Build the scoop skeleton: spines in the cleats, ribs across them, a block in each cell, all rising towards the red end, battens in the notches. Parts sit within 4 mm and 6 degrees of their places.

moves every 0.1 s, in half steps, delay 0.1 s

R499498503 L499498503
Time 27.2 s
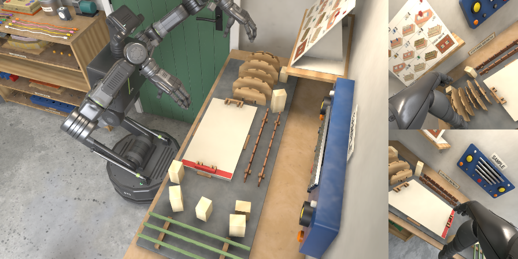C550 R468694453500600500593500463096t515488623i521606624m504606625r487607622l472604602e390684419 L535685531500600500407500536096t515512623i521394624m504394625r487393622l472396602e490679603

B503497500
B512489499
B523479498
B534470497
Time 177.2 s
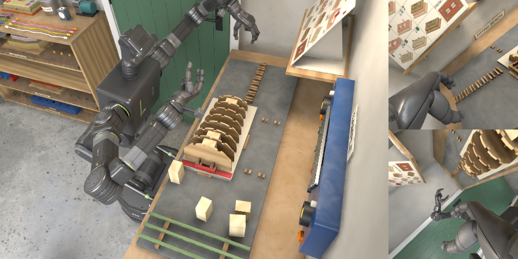C550 R490673468526437574534577554067t515505625i524588626m507588625r490540566l478539560e411710373 L546707560500600504408498538062t515492624i524415626m507415626r490460566l479461559e490705619

R573450408593532560500
R580458410581536552500
R581470416570538545500e528492506
R578486419561542545500e538492509
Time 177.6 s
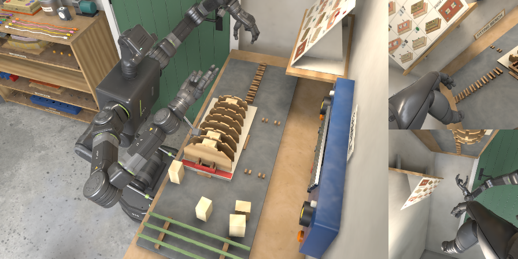C550 R505663448566427518524542587067t515505625i524588626m507588625r490540566l478539560e411712373 L546707560500600504408498538062t515492624i524415626m507415626r490460566l479461559e490705619

R572510422554540549500e543496511
R562530419550540555500e539496510
R549552412551538562500e527494509
R529572405553536567500e510494504
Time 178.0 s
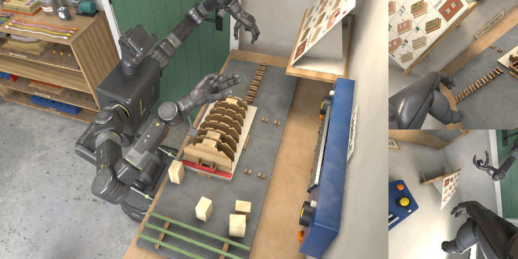C550 R521665430584454472539517591067t515505625i524588626m507588625r490540566l478539560e418711374 L547707560500600504408498538062t515492624i524415626m507415626r490460566l479461559e490705619

R503586406556532570500e497502499
R482592417556526570500e490504497
R462594433554520569500e485508495
R448588450551516568500e481502495
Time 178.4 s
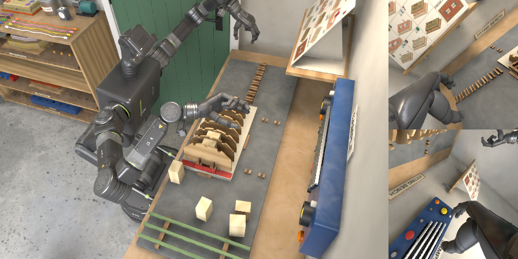C550 R524683412584510446553505584067t515505625i524588626m507588625r490540566l478539560e418711374 L546707560500600504408498538062t515492624i524415626m507415626r490460566l479461559e490705619

R435580468548512565500e481504495
R426568482544508562500e483504496
R421556495541502559500
R415546502538498558500
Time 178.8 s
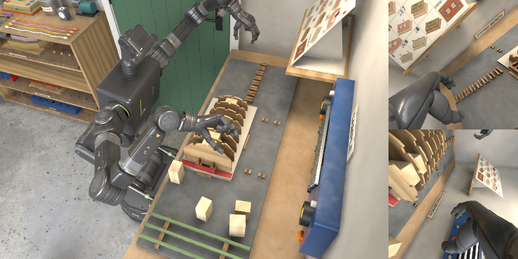C550 R511702405564560452559502581067t515505625i524588626m507588625r490540566l478539560e414712373 L546706560500600504408498538062t515492624i524415626m507415626r490460566l479461559e489705619

R412534507536494552500
R414524511532492548500
R416514512529490545500
R418506511525488540500
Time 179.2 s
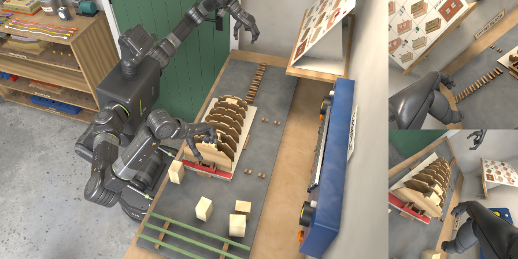C550 R494711407538588472555502583067t515505625i524588626m507588625r490540566l478539560e410713372 L546707560500600504408498538062t515492624i524415626m507415626r490460566l479461559e489705619

R424500509520486535500
R429496507517486532500
R438492506516486528500e497504499
R444490505513488523500e497506499
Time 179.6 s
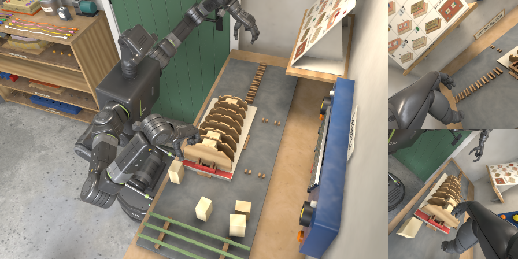C550 R478712409516598489547502588067t515505625i524588626m507588625r490540566l478539560e407713372 L546707560500600504408498538062t515492624i524415626m507415626r490460566l479461559e489705619

R451492502512490519500e497506499
R460490501508490514500
R468492500506492510500
R478492500505494507500
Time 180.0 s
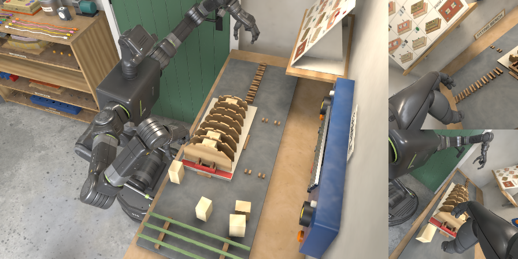C550 R468711410504600498540501592067t515505625i524588626m507588625r490540566l478539560e406715372 L546707560500600504408498538062t515492624i524415626m507415626r490460566l479461559e490705619

R485496500502498506500
hold
hold
R498498501
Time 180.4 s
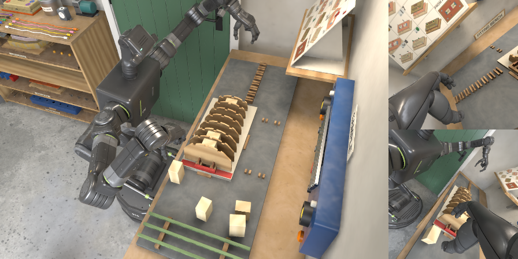C550 R465710410500600500538500593067t515505625i524588626m507588625r490540566l478539560e406715372 L546707560500600504408498538062t515492624i524415626m507415626r490460566l479461559e490705619

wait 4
R499498503
hold
hold
hold
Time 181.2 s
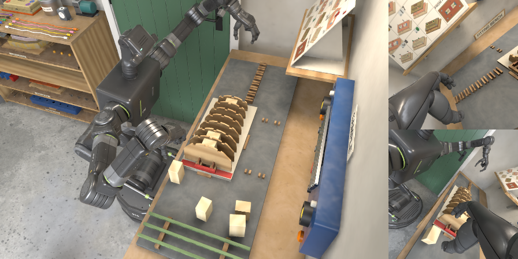C550 R465710411500600500538500593067t515505625i524588626m507588625r490540566l478539560e406714372 L546707560500600504408498538062t515492624i524415626m507415626r490460566l479461559e490705619

R496516501
R496536501
R497562499
R497576499502498499500
R497584499
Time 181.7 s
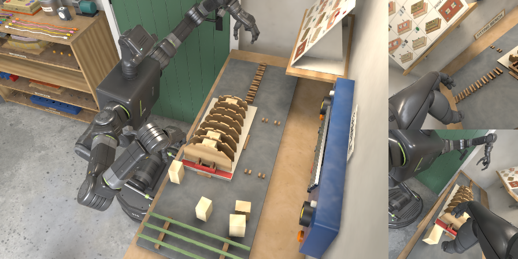C550 R465717411500600500538500593067t515505625i524588626m507588625r490540566l478539560e403717371 L546707560500600504408498538062t515492624i524415626m507415626r490460566l479461559e490705619

R496578501
R496562501
R498542501
R498522501
